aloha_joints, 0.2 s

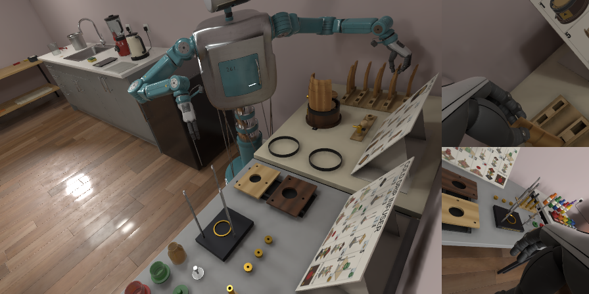R joints 32 65 -34 139 39 -83 57, 412 -271 962, 0 0 -100, 100 0 0, 59, tips 15 10 124, 24 84 125, 6 84 125. L joints 132 121 -117 88 64 -60 16, 268 728 943, -3 -3 -100, -73 -68 5, 9, tips 15 -34 124, 23 -59 125, 6 -58 126. Torso joints 324. Base. Camera 1385 -138 1575, -80 -3 -60, 11 97 -21
[2.303, 2.112, -2.046, 1.529, 1.111, -1.049, 0.274, 0.09, 0.015, -0.034, 0.124, 0.023, -0.059, 0.125, 0.006, -0.058, 0.126, 0.557, 1.129, -0.591, 2.418, 0.680, -1.449, 1.000, 0.62, 0.015, 0.010, 0.124, 0.024, 0.084, 0.125, 0.006, 0.084, 0.125, 0.324, 0.000, 0.000, 0.000]

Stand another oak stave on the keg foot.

[2.304, 2.111, -2.047, 1.528, 1.111, -1.048, 0.275, 0.01, 0.015, -0.038, 0.124, 0.023, -0.056, 0.125, 0.006, -0.054, 0.125, 0.557, 1.129, -0.591, 2.418, 0.680, -1.449, 1.000, 0.62, 0.015, 0.009, 0.124, 0.024, 0.085, 0.125, 0.006, 0.084, 0.125, 0.324, 0.000, 0.000, 0.000]
